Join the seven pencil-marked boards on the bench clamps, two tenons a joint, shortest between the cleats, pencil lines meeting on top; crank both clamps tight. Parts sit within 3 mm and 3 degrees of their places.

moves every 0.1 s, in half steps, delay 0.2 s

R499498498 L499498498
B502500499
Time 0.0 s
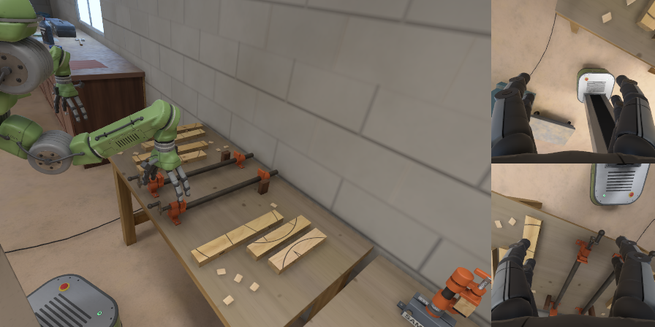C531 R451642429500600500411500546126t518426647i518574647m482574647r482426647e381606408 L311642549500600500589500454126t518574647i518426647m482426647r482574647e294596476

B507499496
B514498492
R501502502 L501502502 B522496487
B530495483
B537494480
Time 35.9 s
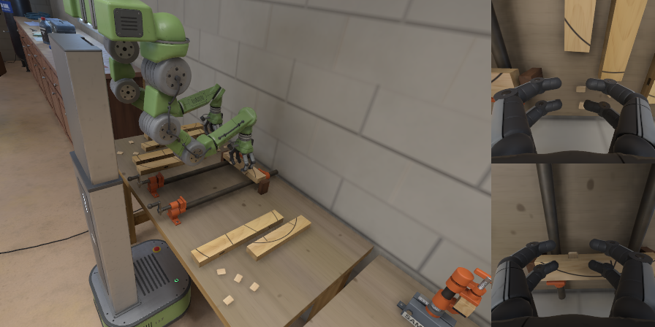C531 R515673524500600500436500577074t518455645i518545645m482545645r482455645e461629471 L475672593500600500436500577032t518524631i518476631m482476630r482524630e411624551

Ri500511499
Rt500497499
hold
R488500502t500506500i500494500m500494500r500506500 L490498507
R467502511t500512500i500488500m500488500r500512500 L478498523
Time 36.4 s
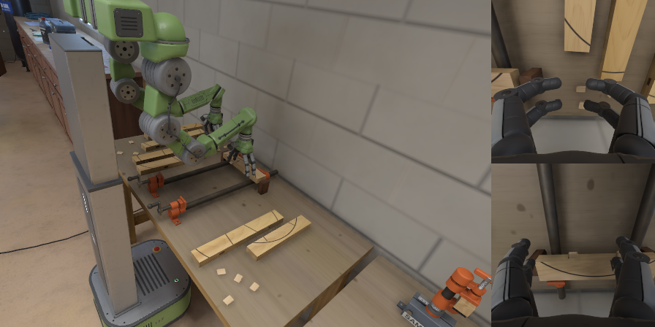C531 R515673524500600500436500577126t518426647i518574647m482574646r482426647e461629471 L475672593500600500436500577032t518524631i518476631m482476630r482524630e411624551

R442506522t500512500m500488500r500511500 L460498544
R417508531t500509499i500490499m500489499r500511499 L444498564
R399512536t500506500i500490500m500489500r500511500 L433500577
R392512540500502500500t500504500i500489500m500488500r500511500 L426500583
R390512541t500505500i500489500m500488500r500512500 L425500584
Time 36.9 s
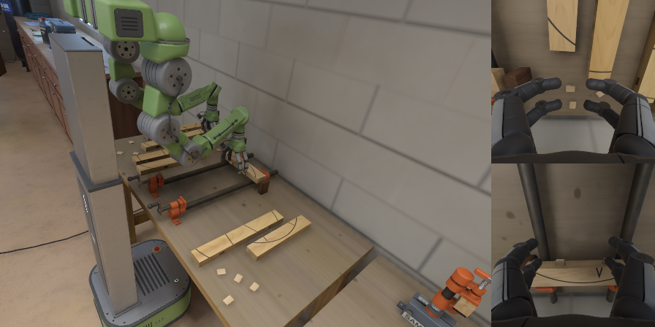C531 R502674529500600500436500577103t518441647i518559647m482558647r482441647e455631469 L466672604500600500436500577032t518524631i518476631m482476630r482524630e408623555

R390512541t500506500i500489500m500489500r500512500 L426498585
R392512540t500508500i500496500m500495500r500505500 L427498585
R393512542t500509500i500496500m500496500r500504500 L427498585
R391512543502502504500t500509500i500496500 L427498585
R390512541t500499500i500495500m500494500r500506500 L427498585
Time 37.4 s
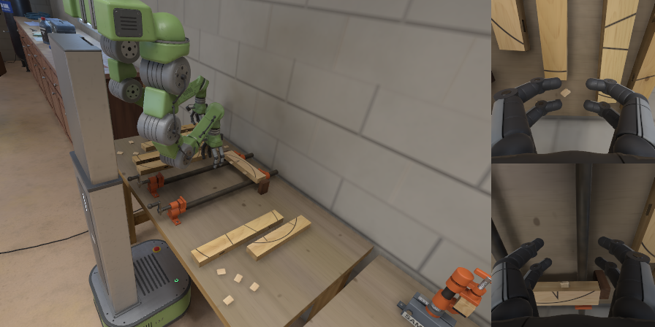C531 R471678541501600499437501578078t518452647i518546647m482544647r482456647e449633469 L445672628500600499436501577032t518524631i518476631m482476630r482524630e404621564

R390512541t500502500i500488499m500489499r500512499 L428498582
R390512541t500502500i500499500m500501500r500501500 L432498580
R394510539t500505500i500496500m500498500r500502500 L439498569
R396510538501502502500t500502500i500505500m500506500r500494500 L453498552
R409508533 L470496532
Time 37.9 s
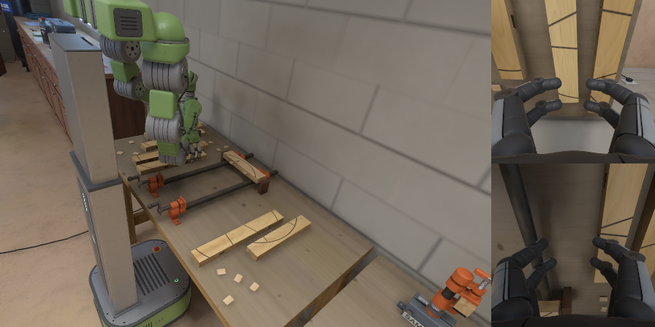C531 R445682551501600499438501578066t518457647i518538647m482538646r482463646e445634476 L428672648500600499436501577032t518524631i518476631m482476630r482524630e400616578

R430506526r500496500
R456504515 L497496499
R480502506
hold
R501498497
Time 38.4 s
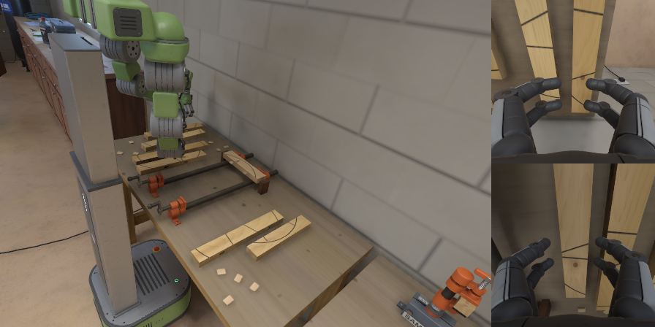C531 R427684558500600499439501579068t518458647i518542646m482542646r482458646e440633483 L423672655500600500436500577032t518524631i518476631m482476630r482524630e399615581

hold
hold
hold
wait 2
R503500496 L502498495
hold
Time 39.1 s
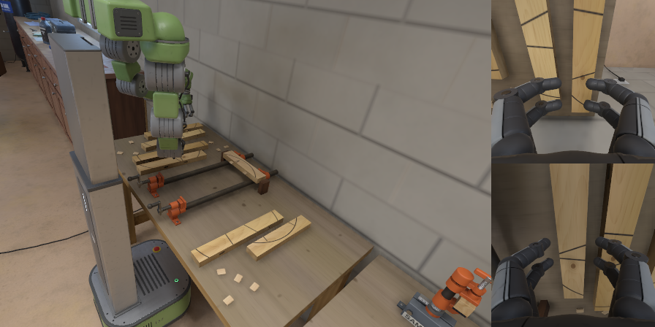C531 R427684558500600500438500579068t518458647i518542646m482542646r482458646e441633483 L423672654500600500436500577032t518524631i518476631m482476630r482524630e399615581

hold
hold
R499518494
R501538493
R501542493
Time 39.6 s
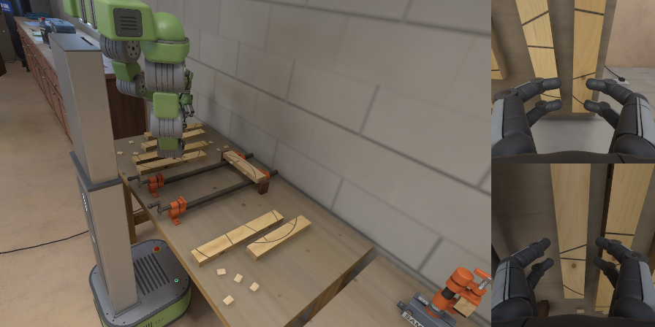C531 R427685558500600500438500579068t518458647i518542646m482542646r482458646e441633483 L423672654500600500436500577032t518524631i518476631m482476630r482524630e399615581

R502534495
R501528497
R499526498
R499516498
hold
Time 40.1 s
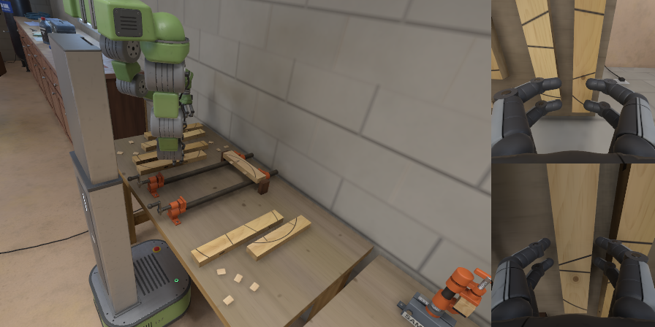C531 R427694558500600500438500579068t518458647i518542646m482542646r482458646e441634482 L423672654500600500436500577032t518524631i518476631m482476630r482524630e399615581

hold
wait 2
Rt500505500i500495500m500495500r500505500
R501500497
R501502497t500505500i500495500m500495500r500505500
Rt500505500i500495500m500495500r500505500
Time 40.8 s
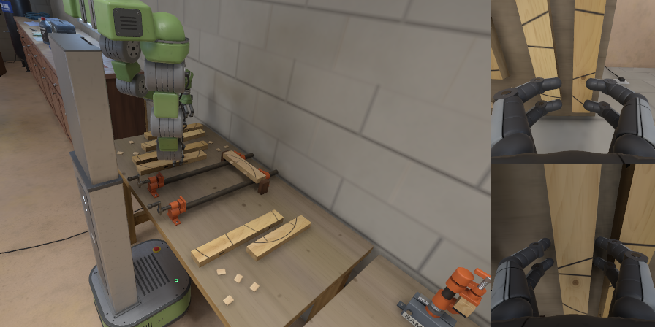C531 R427695557500600500438500579063t518461647i518540646m482540646r482460647e441635481 L423672654500600500436500577032t518524631i518476631m482476630r482524630e399615581

R499502498i500495500m500495500r500505500
Rt500513497i500479496m500480496r500519496
Rt500523493i500466490m500466490r500533490
R500498496t500523493r500533489
R501490497t500519495i500472492m500472492r500528492
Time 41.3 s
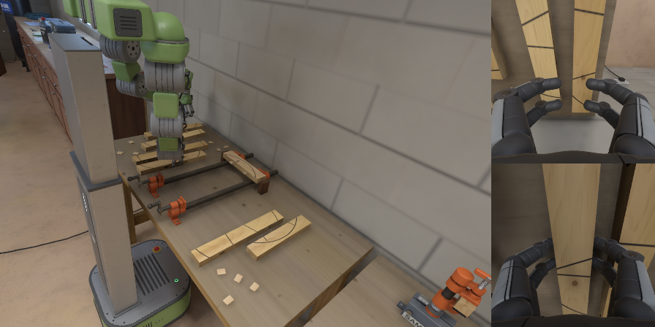C531 R427696557500600500438500579052t518466646i518535646m482535646r482466646e441635481 L423672654500600500436500577032t518524631i518476631m482476630r482524630e399615581

R499480498t500516496i500476494m500476494r500524494
R500464500t500513497i500479495m500479495r500520495
R499454498t500512497i500481496m500481496r500518496 L500496496
R499450498t500511497i500482496m500482496r500517496
R499456498i500483496m500483496
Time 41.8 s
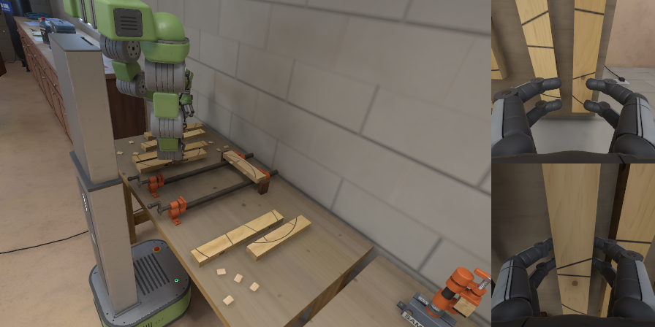C531 R427690557500600500438500579052t518466646i518535646m482535646r482466646e441634481 L423672654500600500436500577032t518524631i518476631m482476630r482524630e399615581

R499472498
Rt500513497i500481496m500481496r500520495 L499498498
Rt500514497i500479495m500479495r500521495
hold
R503496496500498500500 L502498495500498500500
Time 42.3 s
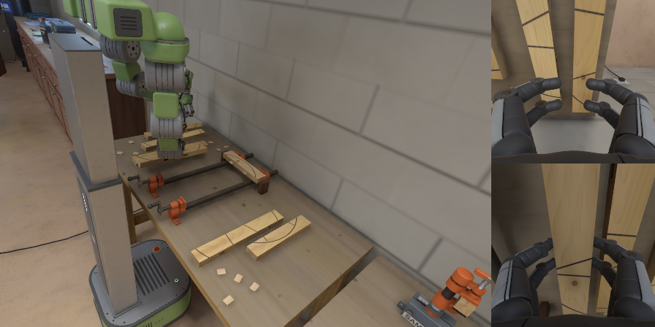C531 R427685558500600500438500579053t518466646i518535646m482535646r482466646e441633482 L423672654500600500436500577032t518524631i518476631m482476630r482524630e399615581

R518492491500490500500 L517502482500488500500
R539486484500478500500 L537508467502474499500
R563480478500464500500t500513497i500480495m500480496r500520495 L559516450502458499500
R581476472500454500500 L575522437500446500500
R592474469502446499500 L586524428500440500500
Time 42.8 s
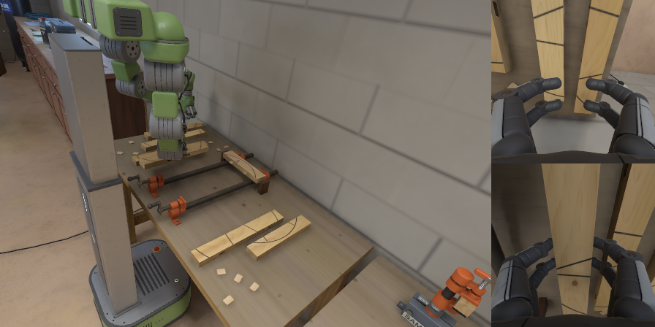C531 R434683555500600500427500569053t518466646i518535646m482535646r482466646e443633479 L430674649500600500424500565032t518524631i518476631m482476630r482524630e401618577

R595476469500444500500 L587526426499438498500
R595482469499444498500 L588524428499436498500
R595488469499442498500 L587526426499436498500
R597490468499442498500 L587526426499436498500
R597490468501442497500 L587526426499436498500
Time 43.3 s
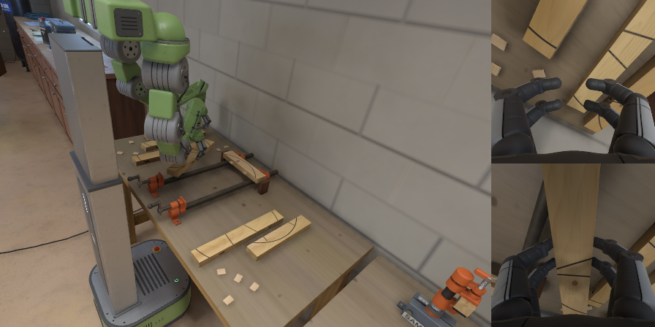C531 R459678548499600500403499526053t518466646i518535646m482535646r482466646e448632473 L453681630500600500401500515032t518524631i518476631m482476630r482524630e408623568

R596492467501444497500 L590524427502436499500
R596492467499444498500 L590524427502436499500
R597490468499444498500 L586524428499436498500
R595490469499442498500 L581524431499440498500
R593490470499444498500 L565520444499450498500
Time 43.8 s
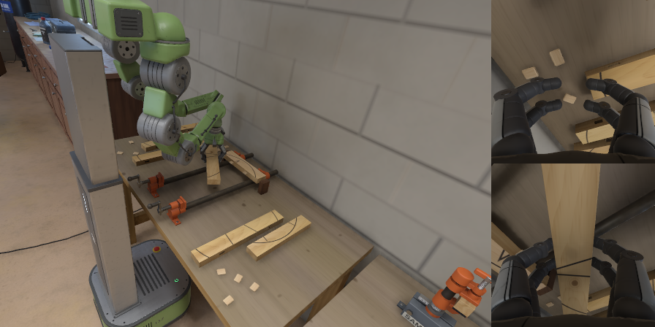C531 R487676539499600500404499470053t518466646i518535646m482535646r482466646e453630471 L479689610499600500411499454032t518524631i518476631m482476630r482524630e418625562

R587490471499448498500 L546512459501464497500
R571492475501458497500 L523504479501480497500
R550492482501468497500 L507500492
R525494491499482498500
hold
